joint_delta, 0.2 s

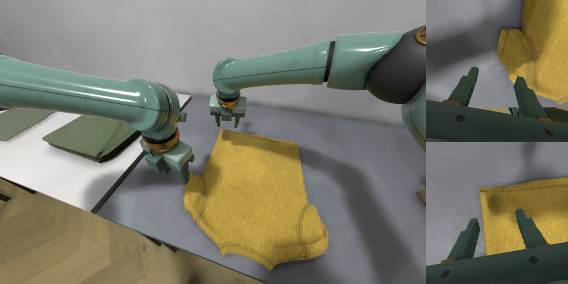R joints 126 9 -118 76 121 -81 96, 647 -55 90, 30 -7 -95, -16 -99 2, 55. L joints 127 32 -106 122 130 -91 83, 428 100 88, 0 -1 -100, -50 -87 1, 55. Torso joints 187. Base. Head 0 45. Camera 218 0 421, 71 0 -71, 0 -100 0

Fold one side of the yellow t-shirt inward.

R489454488432505495554500 L504480493491493513544500 B500500500 E500500
